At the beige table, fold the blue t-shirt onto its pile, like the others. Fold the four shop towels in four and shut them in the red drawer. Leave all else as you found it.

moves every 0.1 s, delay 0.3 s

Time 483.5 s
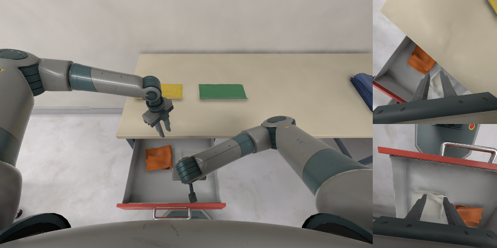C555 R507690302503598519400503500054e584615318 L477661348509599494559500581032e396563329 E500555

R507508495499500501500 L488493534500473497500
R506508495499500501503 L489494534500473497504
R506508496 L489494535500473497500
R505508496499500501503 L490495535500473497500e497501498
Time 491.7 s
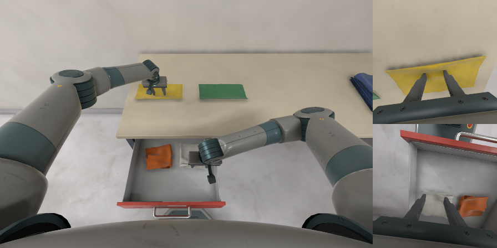C555 R519684314493598517400493500058e605603318 L460676428500593537400500500055e420581334 E500555

R500498499500500500500
hold
hold
hold
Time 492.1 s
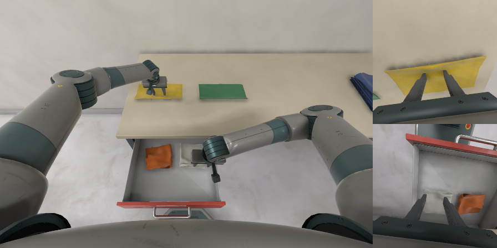C555 R521681314491598517400491500055e609600318 L460676428500593537400500500055e420581334 E500555

hold
hold
hold
L499498498
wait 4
L500500499
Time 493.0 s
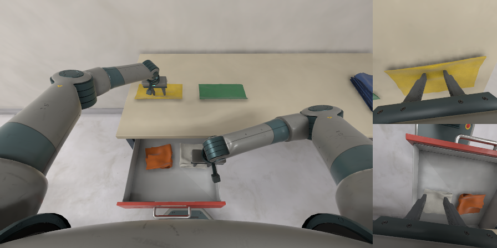C555 R521681314491598517400491500055e609600318 L460676428500593537400500500055e420581334 E500555

L500501499
L500503500
L500504500500500500492
L500504501
L500505500
L500505500
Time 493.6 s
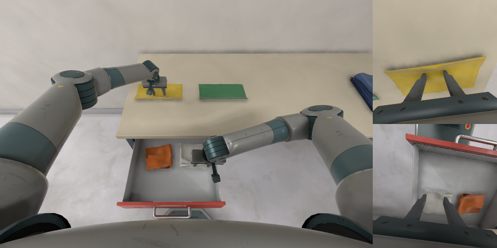C555 R521681314491598517400491500055e609600318 L460676428500593537400500500055e420581334 E500555

L500504499500500500494
hold
L499504498500500500493
hold
